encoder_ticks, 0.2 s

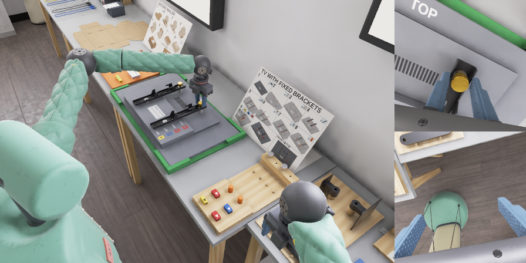R joints 103 68 -79 134 -70 103 -112, 519 -293 289, 0 0 -100, 0 -100 0, 110. L joints 102 63 -108 93 95 -83 42, 805 508 93, 0 0 -100, 24 -97 0, 31. Torso joints 574. Camera 161 -462 1019, 39 61 -69, 84 -54 0
3224,2822,1147,3568,1248,3220,777,110,3213,2767,822,3101,3131,1106,2526,31,574

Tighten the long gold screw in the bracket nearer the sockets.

3225,2822,1147,3567,1249,3220,777,110,3225,2766,805,3101,3137,1112,2844,31,573
